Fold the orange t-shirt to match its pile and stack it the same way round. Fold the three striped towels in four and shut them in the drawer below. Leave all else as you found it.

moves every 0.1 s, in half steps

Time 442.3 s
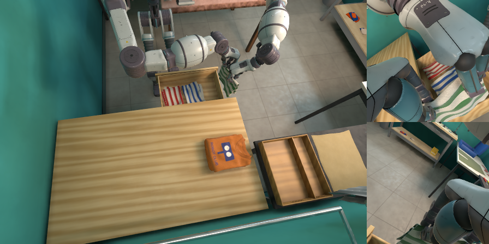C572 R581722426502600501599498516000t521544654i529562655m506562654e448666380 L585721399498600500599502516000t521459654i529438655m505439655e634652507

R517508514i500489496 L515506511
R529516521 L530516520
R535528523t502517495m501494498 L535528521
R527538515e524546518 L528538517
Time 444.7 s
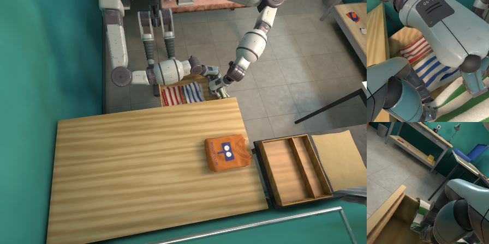C572 R563765427519598503597481516000t521543654i530561655m506561655e417714392 L567765399519598503597480515000t521459654i529438655m505439655e631661488

R475546494502500486500 L476542497502500488500
R472544496502500486500 L472542496502500486500
R468540494502500486500 L468538494500500485500
R466536496502500486500e445518515 L464534493500500485500e484510451
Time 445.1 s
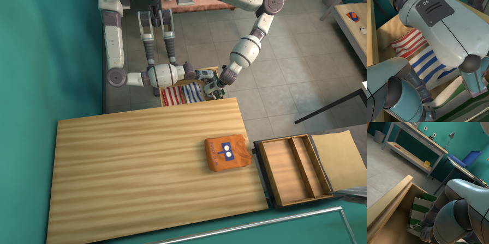C572 R557774426528596504595472515000t521543654i530561655m506561655e407721396 L562774398528596505595471515000t521459654i529438655m505439655e629665479

R462532495504500487500 L462530495502500488500
R458526493504500489500 L458522493501500490500
R463518493502500492500 L464516495500500492500
R471510497500500494500 L472510496500500494500
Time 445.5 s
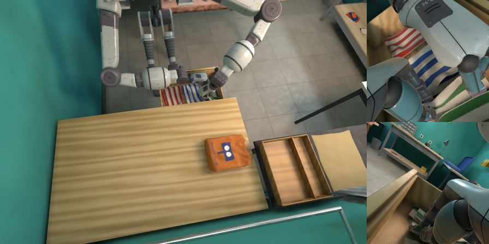C572 R550779425535593506592464515000t521543654i530561655m506561655e396722398 L555779397536593506592464515000t521459654i529438655m505439655e626667470

R485504500 L484504497
hold
hold
hold
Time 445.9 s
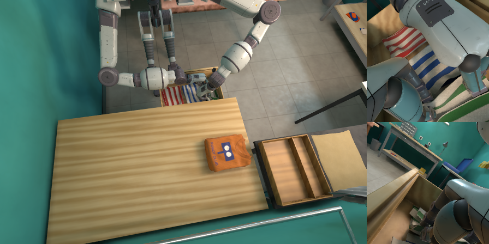C572 R548779425537593505592463515000t521543654i530561655m506561655e393723399 L553779397537593506592463515000t521459654i529438655m505439655e625668468

L500500500
R500498500 L500498500
R502490501501500504500 L502490501499500504500
R506480500499500510500 L506480502499500510500
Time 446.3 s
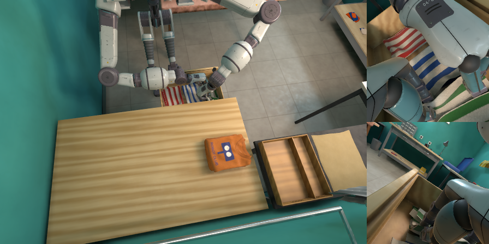C572 R548778425535593506592464515000t521543654i530561655m506561655e394722399 L553778397535593506592464515000t521459654i529438655m505439655e625668469

R510468501498500514500 L510470501498500514500
R512464502497500518500 L514466502497500518500
R514460502497500518500 L514464502497500518500
R516462503497500516500 L516462503499500516500
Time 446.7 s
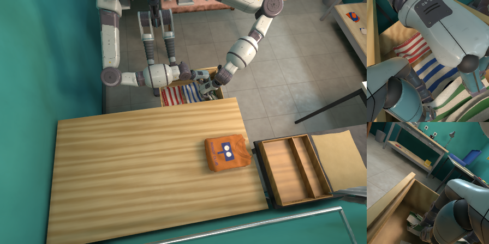C572 R550771425525597504596475515000t521543654i530561655m506561655e400718394 L555771397524597503596475516000t521459654i529438655m505439655e628665476

R516464503498500514500 L516464503500500515500
R516464501498500514500 L516464501498500514500e510482530
R518464503498500514500 L518466503498500512500
R520464504498500512500 L520466502498500512500
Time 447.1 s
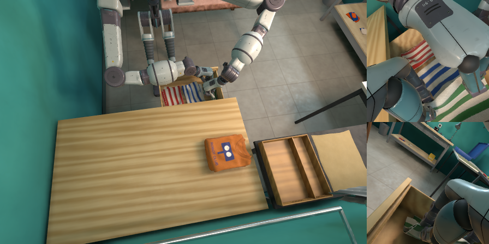C572 R553764426516599502597484516000t521543654i530561655m506561655e408712390 L558764398516599502597484516000t521459654i529438655m505439655e630662483

R522466503498500512500 L522468505498500512500
R523466501498500512500e548464481 L522468503498500512500
R526468504498500512500e550464482 L524470503499500510500
R526470504499500510500e548468486 L527470502499500510500
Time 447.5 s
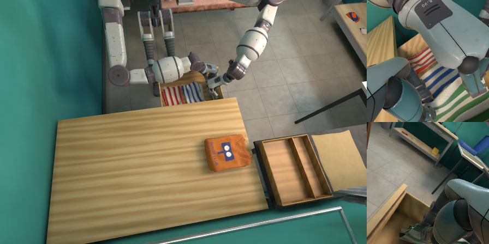C572 R558758426508600501598492516000t521543654i530561655m506561655e418706387 L562758398508600501598492516000t521459654i529438655m505439655e632660490

R528472504499500510500 L530472505500500508500
R528472504497500510500 L530472505500500508500
R530472505498500508500 L528474504500500508500
R527472506498500506500 L526476504500500508500
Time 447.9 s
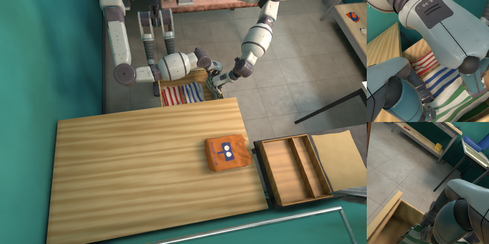C572 R563752427502600500599498516000t521543654i530561655m506561655e428701386 L567752399502600500599498516000t521459654i529438655m505439655e633659496

R522478503 L522480503
R516484503499500504500 L516484503
R508492500
R504496501500500500500 L503496499
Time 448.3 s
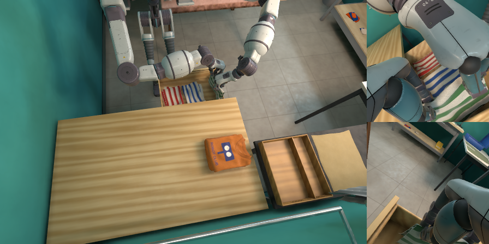C572 R566749428500600499599500516000t521543654i530561655m506561655e433698385 L570749400500600500599500516000t521459654i529438655m505439655e633658499

hold
hold
hold
hold
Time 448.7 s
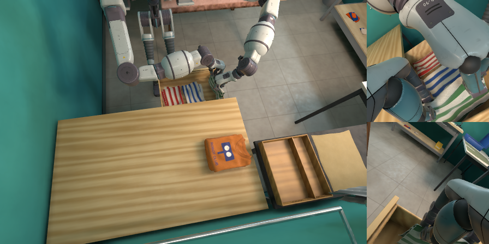C572 R566750428500600500599500516000t521543654i530561655m506561655e433698385 L570749400501600500599499516000t521459654i529438655m505439655e633658499

hold
hold
hold
hold
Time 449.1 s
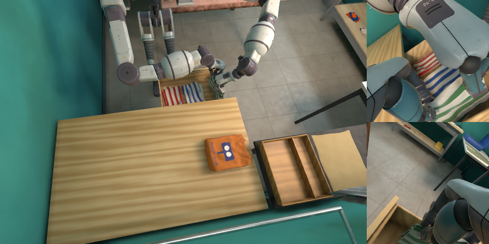C572 R566750428500600500599500516000t521543654i530561655m506561655e433698385 L570749400501600500599499516000t521459654i529438655m505439655e633658499

hold
hold
hold
R510500501 L511500504
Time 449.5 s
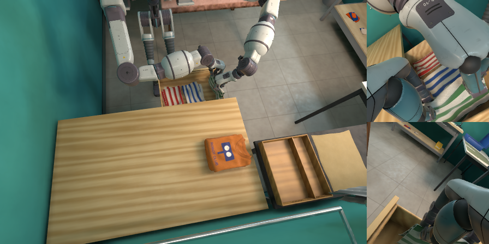C572 R566750428500600500599500516000t521543654i530561655m506561655e433698385 L570749400501600500599499516000t521459654i529438655m505439655e633658499

R522502503 L522502505
R530504505 L530504505499500502500
R530506505 L530508505
R520510504 L522512503
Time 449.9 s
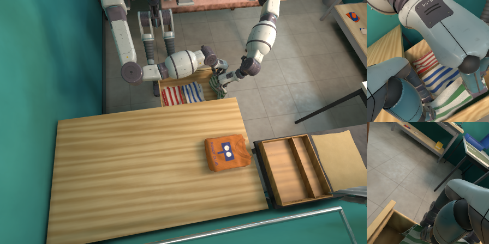C572 R572750429500600500599500516000t521543654i530561655m506561655e437699387 L576750401500600500599500516000t521459654i529438655m505439655e634658501

R508514500 L508514500
R494516498 L494516498501500498500
R488516498501500498500e484504499 L488516498
R480514496501500496500 L482512499501500496500
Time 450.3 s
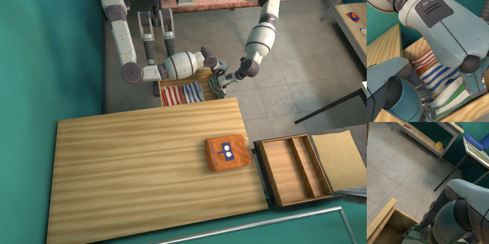C572 R571754428501600500599499516000t521543654i530561655m506561655e437700387 L575754401500600500599500516000t521459654i529438655m505439655e633659500

R476510497501500496500 L478508497501500496500
R474508496502500494500 L472508496500500494500
R472506496 L470506495
R472508496501500496500 L472506496499500496500
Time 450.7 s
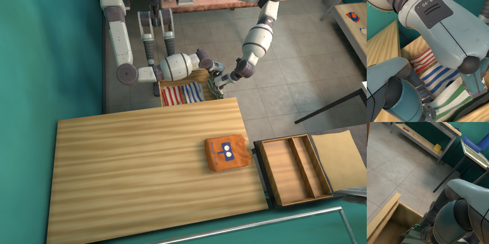C572 R565755427504600501599496516000t521543654i530561655m506561655e430702387 L570755400504600500599496516000t521459654i529438655m505439655e633659497

R474508496500500494500 L474508496502500494500
R474512496500500494500 L474512496502500494500e497500476
R474514496502500492500 L475514494500500492500e497500476
R476518497502500492500 L476516495500500492500e497500476
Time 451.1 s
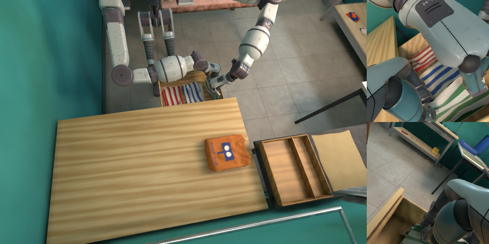C572 R561757427509600501598491516000t521543654i530561655m506561655e422705387 L565757399509600501598491516000t521459654i529438655m505439655e632660493

R476520497502500492500 L478518497500500492500
R478520497500500492500 L478518497500500492500
R478522495501500490500 L478520497500500492500
R480524498503500490500 L478524497501500490500
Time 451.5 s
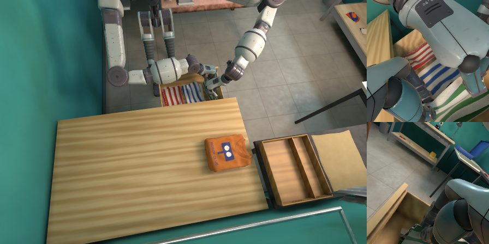C572 R556762426515599502598485516000t521543654i530561655m506561655e414710389 L561762398514599502598485516000t521459654i529438655m505439655e632661488

R478524495503500490500 L478524495501500490500
R480526498501500490500e460518513 L480524496501500490500
R480528498501500490500 L482526499503500490500
R482526499501500490500 L482526499501500490500
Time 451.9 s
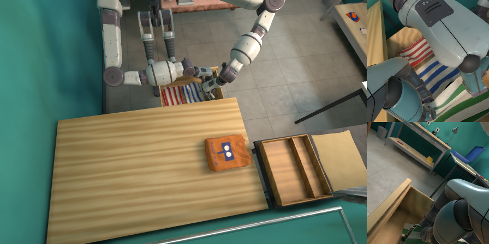C572 R553767425522598503596478516000t521543654i530561655m506561655e406714391 L557767398521598504596478516000t521459654i529438655m505439655e630663482

R480528498503500490500 L482526497501500490500
R482528497501500490500 L480526496501500490500
R482528497501500490500 L482526497501500490500
R482528499502500488500 L482528499501502490500
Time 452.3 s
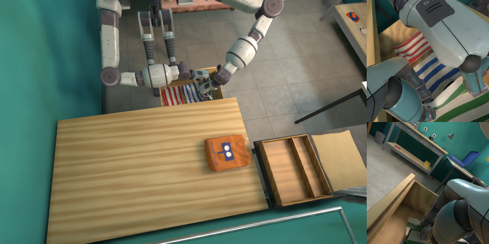C572 R549772425528596504595471515000t521543654i530561655m506561655e399718395 L554772397528596504595471516000t521459654i529438655m505439655e628665475

R482526497504500489500 L484526499501500490500
R482528499503500490500 L482526497501500490500
R484524497501500490500 L482522497501500490500
R486520498500500492500 L486518498500500492500e487504469
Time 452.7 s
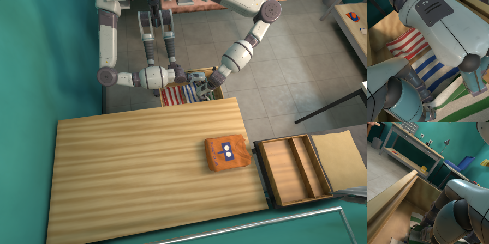C572 R546777424535593505592465515000t521543654i530561655m506561655e393721398 L550777397535594505592465515000t521459654i529438655m505439655e626668469

R490514499502500494500 L490514499502500494500
R496506499501500496500 L496506499501500496500
R498504499 L497504501
hold
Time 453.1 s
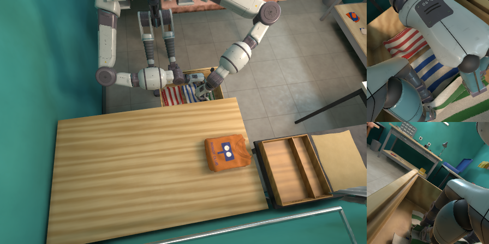C572 R545778424537593506591462515000t521543654i530561655m506561655e390722399 L550778397537593506591462515000t521459654i529438655m505439655e624668466

L500500500
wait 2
R496498499 L496498499
R490494499 L490496499
R482492499 L482492497
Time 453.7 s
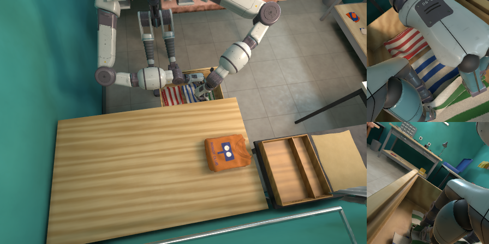C572 R544778424537593506592462515000t521543654i530561655m506561655e389721399 L548778396537593506592463515000t521459654i529438655m505439655e624668465

R478492497 L478492497
R476496497 L474494496
R476500497 L474498496
R476500497501500498500 L475500494501500498500
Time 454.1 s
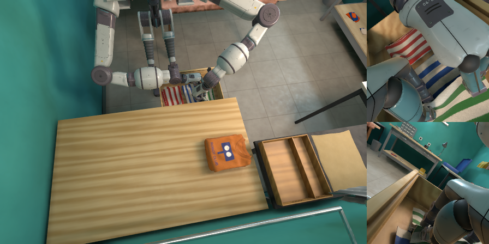C572 R539777423537593506591462515000t521543654i530561655m506561655e385720399 L543777396537593506591462515000t521459654i529438655m505439655e623668462

R476500497 L476500495
R480500496 L480500496501500498500
R484502497 L486500498
hold
